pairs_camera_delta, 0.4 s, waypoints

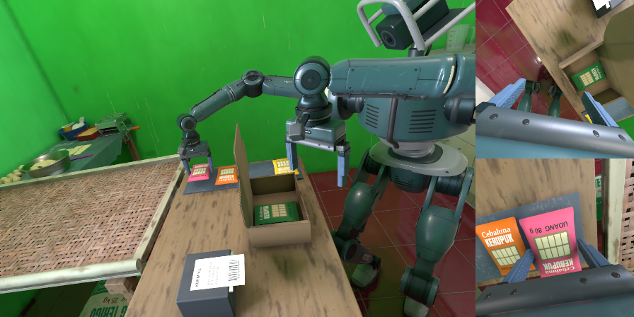R -152 49 1009, 18 87 46, -98 14 12, 86. L 174 29 550, 18 87 46, -66 -24 71, 110. Base. Camera 531, -18 -87 -46

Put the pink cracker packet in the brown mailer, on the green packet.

R: position x=+50 y=-59 z=-28 rotation rx=+0.1 ry=+0.0 rz=+0.0 grip=-1 | L: position x=+0 y=+0 z=+0 | base forward=+0 left=+0 turn_left=+0.0
